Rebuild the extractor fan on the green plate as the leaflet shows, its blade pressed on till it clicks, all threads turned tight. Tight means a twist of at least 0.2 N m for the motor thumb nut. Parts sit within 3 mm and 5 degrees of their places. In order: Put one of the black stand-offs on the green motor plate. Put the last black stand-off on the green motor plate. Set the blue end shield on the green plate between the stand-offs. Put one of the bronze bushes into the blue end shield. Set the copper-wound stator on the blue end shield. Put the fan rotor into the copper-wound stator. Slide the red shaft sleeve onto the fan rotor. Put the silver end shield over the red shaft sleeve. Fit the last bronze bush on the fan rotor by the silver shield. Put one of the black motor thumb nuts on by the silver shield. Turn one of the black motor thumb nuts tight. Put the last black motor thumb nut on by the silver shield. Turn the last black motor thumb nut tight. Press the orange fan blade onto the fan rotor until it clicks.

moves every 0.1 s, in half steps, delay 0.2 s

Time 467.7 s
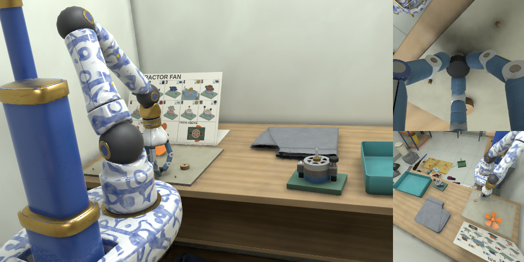C519 R452641576501600500514500599020t500481646i516509646m484509646e417517536

R532448489500486500500e523476461
R557442485500478500500e537474460
R578448478500472500500e549476465
R592454474500470500500
R597462473499470498500
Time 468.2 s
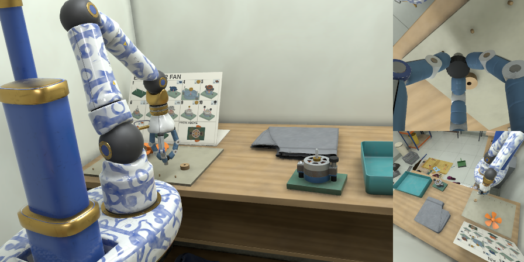C519 R461628574500600500501500600020t500481646i516509646m485509646e423511528

R598468472499468498500
R601472472499468498500
R604474472499470498500
R603478471499470498500e530508530
R601482469499470498500e532512536
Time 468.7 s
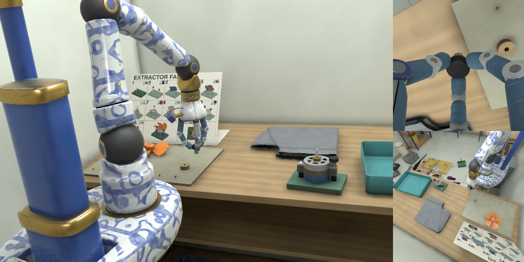C519 R488619567500600500471500596020t500481646i516509646m485509646e437508523

R603484471499468498500e540516540
R604486472500470500500e548518541
R603488471502470499500e554520538
R601490469500470497500
R603492471499470498500
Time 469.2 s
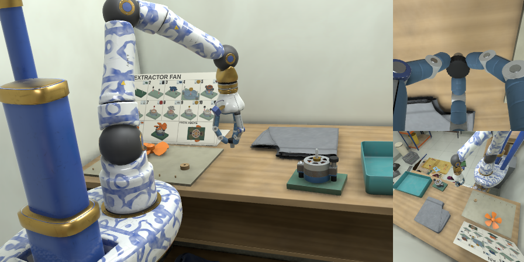C519 R517614559500600500445500583020t500481646i516509646m485509646e449512533

R604494470500470500500
R604498470502470499500
R601502469500470497500e577538512
R594508473500470497500e574542509
R585512478502474499500e569540503
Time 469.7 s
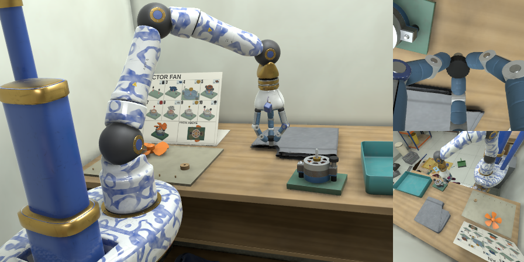C519 R546613551499600500423500563020t500481646i516509646m485509646e469520540

R565518481502480499500
R540522488500480497500
R516514497500454497500
R503504500502428499500e508486468
R499500498500428500500e511478447
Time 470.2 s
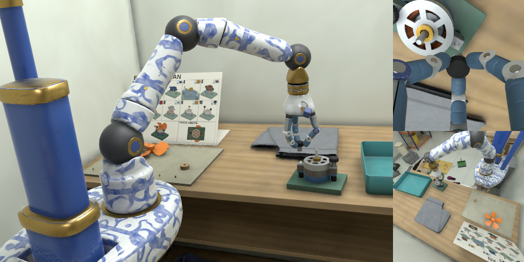C519 R564618546500600500409500541020t500481646i516509646m485509646e486530541

R500500497500438500500e520474420
R501498502500446500500e529478399
R503494503500462497500e521486421
hold
hold
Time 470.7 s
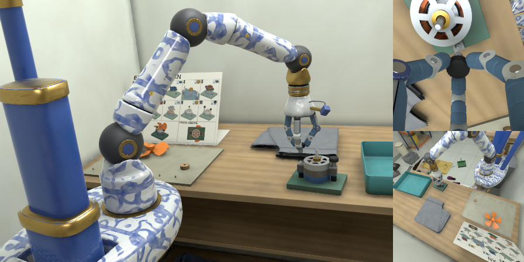C519 R564618545500600500401500483020t500481646i516509646m485509646e491525524

R498500501501500502500
hold
hold
R500512500
R497532497
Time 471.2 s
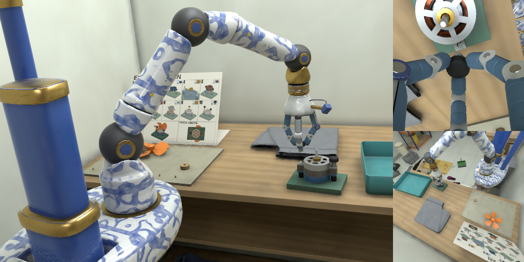C519 R564618546500600501402500479020t500481646i516509646m485509646e492524519

R497536497
R499528498e511508491
R500520500e511506488
R502514499e508504491
R500508500e503502495
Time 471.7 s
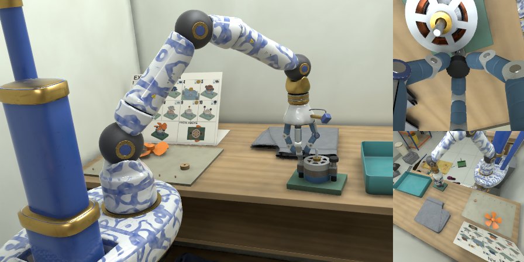C519 R563625545500600500402500479020t500481646i516509646m485509646e494526519

Rt500508496i488492493m512494494
hold
hold
R500500500500544500500
R500500500502590499500
R500500500500604497500
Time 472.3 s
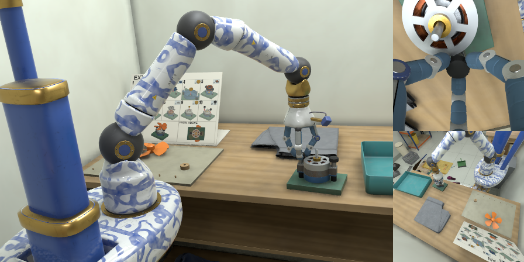C519 R563626545500600501402500479020t500481645i516508646m485509646e495526518

R500500500499604498500
R500500500500604500500
R500500500500604500500i487495494m510493495
R500500500500606500500
R499500498500606497500
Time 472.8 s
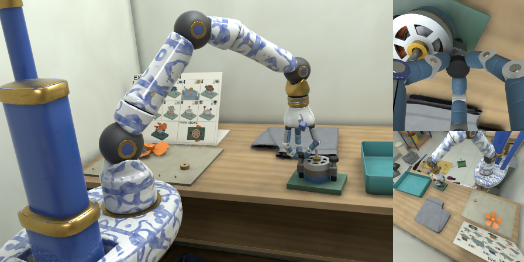C519 R563626545501600500426500567020t500481645i516507646m485510646e493527524

R499500498500606497500
R499500498500606500500e492508532
R499500498500604500500
R500500500500598500500t500506498i491495496m509494496
R499500498500562500500t500502500i497498499m503498499
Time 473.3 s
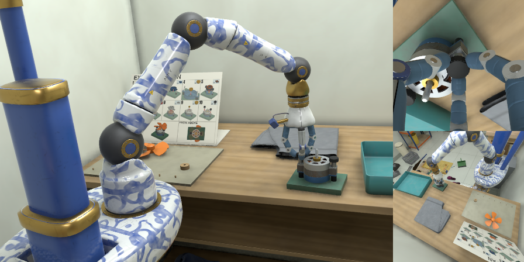C519 R564626545500600500518500598020t500481645i515509646m484509646e491528531

Rt500499500i501500500m499500500
Ri501501500m499501500
Rt500499499
hold
hold
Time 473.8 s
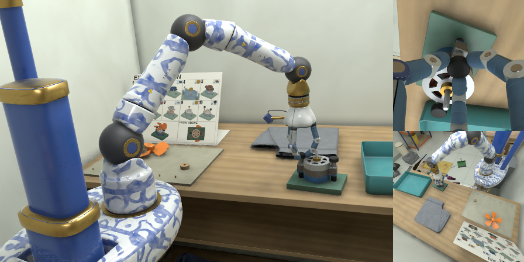C519 R564626545500600499561500579024t500480646i517510646m483511646e491529534

Rm500499499
Rt500501500
Ri500499499
hold
R500498500500498500500m500498500
R501490502500486500500
R500482503500466500500i499500500
R501486502500440500500m501500500
R501496502500420500500
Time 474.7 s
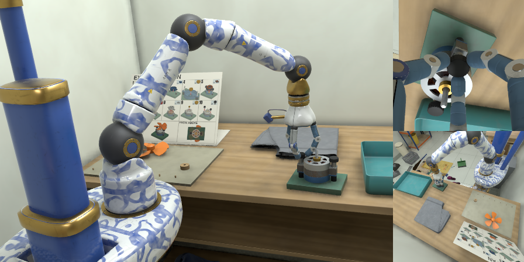C519 R564625545500600499554501584024t500480645i518509645m482510646e490529534

R500500500501410502500t500499501i502501501m499502501
R500500500500408503500t500498501i502502501
R500498500498408501500t500498501m498501500
R500498500500408500500t500498501
R500500500500408500500m499500500
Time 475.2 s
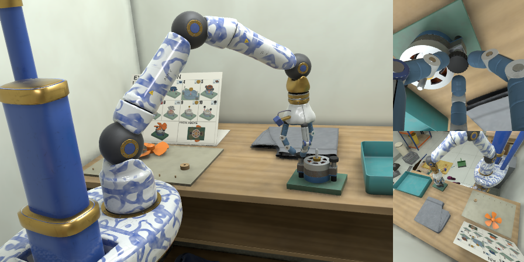C519 R564624546500600500478500598026t500479646i518510646m482511647e492527528

R502500499500408500500i501500500e506498485
R500500500498408501500t500499500
R500500500498408501500
R500500500501408502500
R500500500501412502500
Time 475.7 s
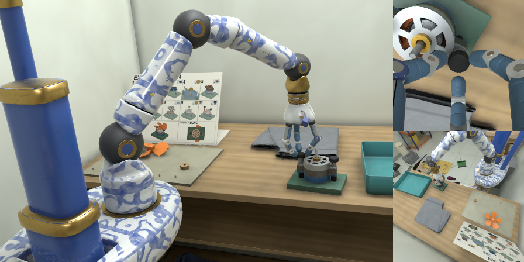C519 R564624546501600500410501545029t500478647i519511646m480511647e493526523

R500508500500432500500
R500516500500454500500t500503500i498499500m503499500
R500512500500474500500t500505500i496498500m504498500e508506488
R502504499500488500500t500505500m505497500e507502487
R500500500500500500500t500501499i498499499m502499499
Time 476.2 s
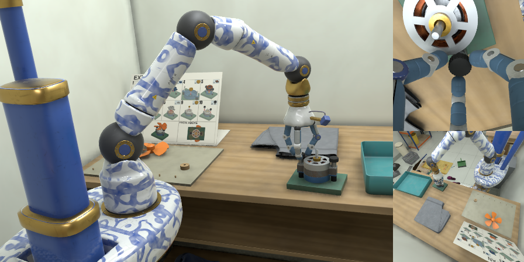C519 R564626546500600501402500482027t500479647i519511646m481511647e495526518

R500500500500512500500t500503498i495496497m505497497e502500496
R500500500500548500500t500506497i491494495m509495495
R500500500502586499500m508495496
R498498501500600497500i491496496m508495496
R500498500500602500500t500507497i489496495m508494495
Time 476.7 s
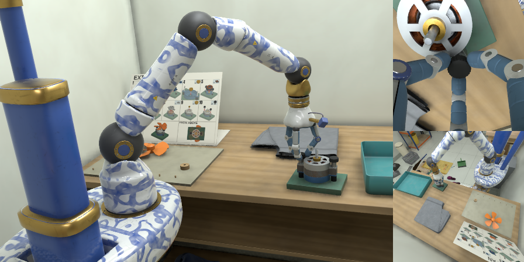C519 R564626546500600500400500505021t500482646i518509646m485509646e496527517

R500498500500602500500t500508496i488495495m509494495
R498498501500604497500t500509496i487495494m510493494
R498498501500602497500
R498498501502602499500
R498498501500602500500i489495495m511495495
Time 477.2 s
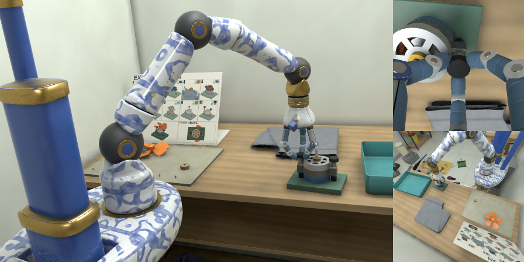C519 R564627545501600500449501586020t500482646i517509646m485508646e494527523

R498498501500602500500t500507497i492496496m508496496
R498498501502602499500t500502499i497499499m503499499
R498498501502594499500t500499500i501500500m499500500
R498498501500558500500t500499500i501501500m499501500
R498498501500520500500t500499500i502501500
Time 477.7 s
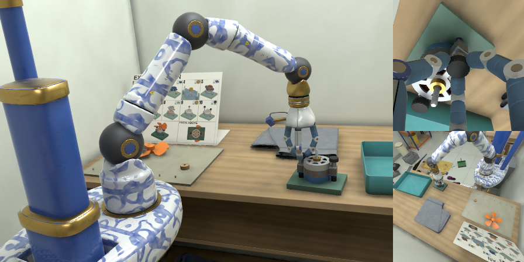C519 R564626545500600500542500591022t500481646i517509646m484508646e492528529

Ri501501500m500500499
R500500500
R500498500500496500500
R500490500500484500500
R500484500500468500500
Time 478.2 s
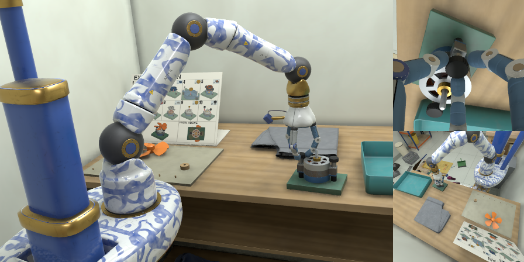C519 R564626546500600500557500582025t500479646i518510646m482509646e492528531

R500488500498442501500t500501499
R500496500498420501500
R500498497498412501500t500499500i501501500m499501500
R499498498500412500500i501501501m499502501e504498486
R500500500501410502500t500498501
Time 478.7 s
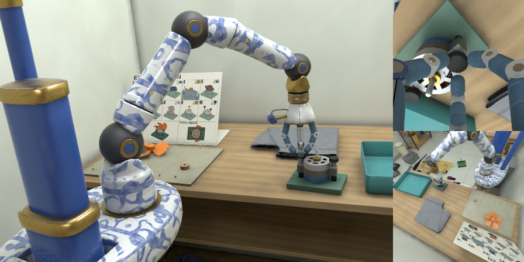C519 R564624546500600499509501600025t500480646i518510646m482509645e492527527

R500500500498410501500i501501501m499501501
R502500499498410501500
R500500500500410500500
R500500500500410500500
R500500500498410501500
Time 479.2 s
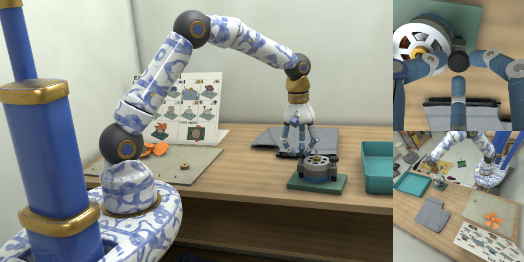C519 R564624546500600500430501571028t500478646i519511647m481511647e493526522

R500500500500410503500
R500502500501416502500
R500508500500434500500
R500516500500456500500t500503500i497499500m502499500
R500514500500474500500t500505500i495498500m504498500
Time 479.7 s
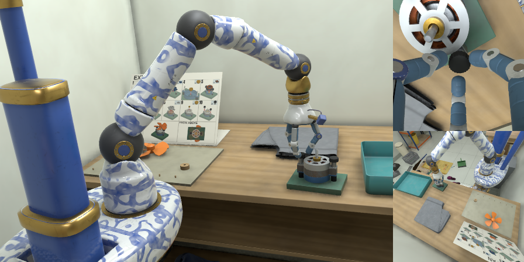C519 R564624545500600500400501496028t500478646i519511647m481511647e495526516

R500504500500488500500i495497500
R501498502500500500500t500501499i497498498m502499499
R501500502500512500500t500503498i493496496m506497497e502500493
R498500501500548500500t500506497i490494494m509495495
R500498500502584499500t500507497i489493494m509494495
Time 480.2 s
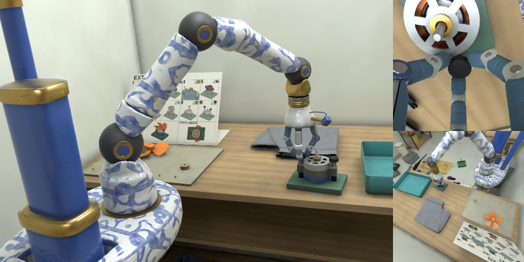C519 R564626546500600500402500481023t500481646i518511647m483510647e497527515

R500498500500598497500t500508497i488494494m510494495
R500498500500602497500t500508496i486494493m510493494
R500498500502602499500
R498498501500602500500
R498498501500602500500i486495494
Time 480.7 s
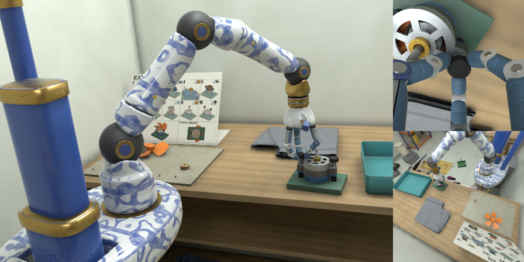C519 R564627545501600500420501560020t500482646i517509646m485509645e495526519

R498498501502602499500
R498498501502602499500
R498496501500602500500t500507497i490496496m508496496
R498496501500602500500t500502499i497499499m503499499
R498498501500596500500t500499500i501500500m500501500
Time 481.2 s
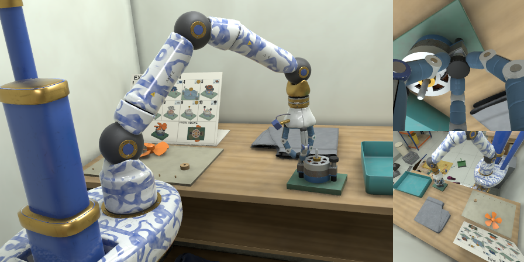C519 R564627545500600500505500600020t500481646i516509646m484508645e493527525

R498498501500560500500t500499500i502501500m499501500
Rt500499500
R500500500499502498500
hold
R500500500500500500500
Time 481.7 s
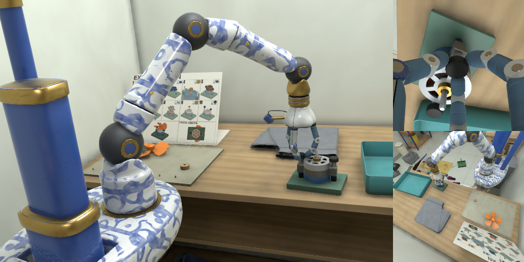C519 R564626546500600500557501582025t500479646i518509646m482510646e492528529

R500498500500498500500t500501499m501500499
R500490500500484500500
R499482498500466500500
R499486498501442502500
R500496500500420503500m499500500
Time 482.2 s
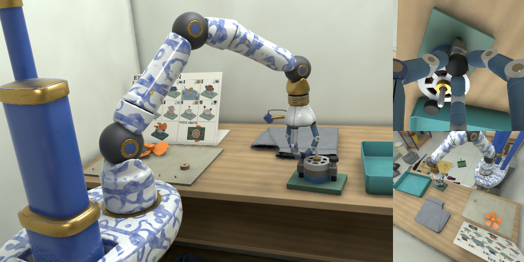C519 R564625546500600499550501587025t500479646i518509646m483510645e492527529

R501500502498412501500t500499501i501501500m498501501
R500500500500410500500
R500498500500410500500t500498501i501502500m498502501e503496485
R500498500500410500500
R500500500498410501500
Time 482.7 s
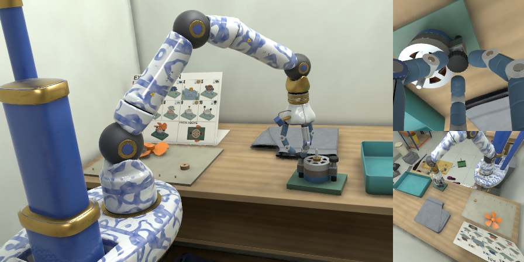C519 R564624546501600500475500597027t500478646i519510646m481510646e493526523

R500500497498410501500
R500500500500410503500
R500500500501410502500
R500500500500412500500
R500502500500414500500
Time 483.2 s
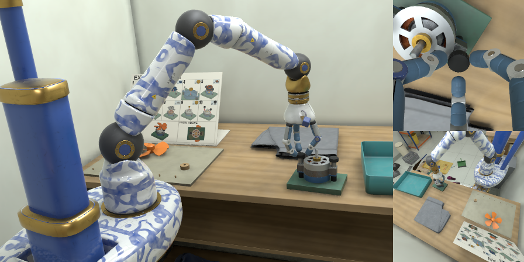C519 R564624546500600500410500543029t500477646i519511646m480511646e495526518

R501510502498432501500
R500516500500456500500t500502500i498499500m502499500
R500512500500476500500t500504500i496498500m504498500
R498504501500490500500t500504500
R500500500t500504500i501500500m504498500
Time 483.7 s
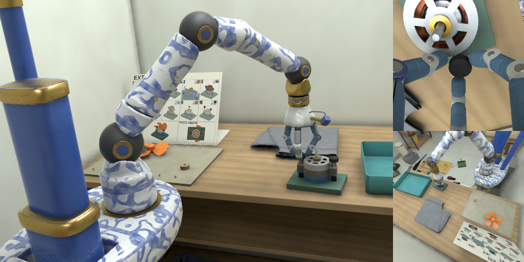C519 R564626546500600500402501482028t500478646i519511646m481511646e497527514

R500500500500512500500t500501499i497498498m502499499
R500500500500548500500t500504497i492495496m506496496
R500500500502584499500t500506497i490494495m508495495
R500498500502600499500i489495496
R500498500502602499500t500507497i489495495m508494496
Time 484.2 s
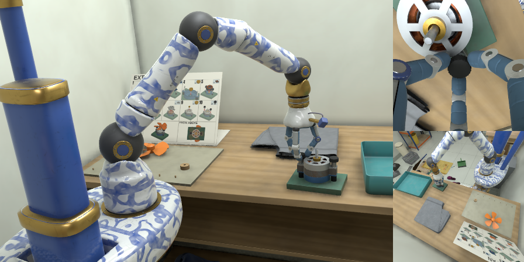C519 R564627546500600500400500505022t500481646i518509646m485509646e497527515

R500498500502604499500t500508496i488495494m510494495
R498498501499604498500t500509496i487495494m510493495e490502532
R498498501500602500500
R498498501502602499500
R498498501500602500500
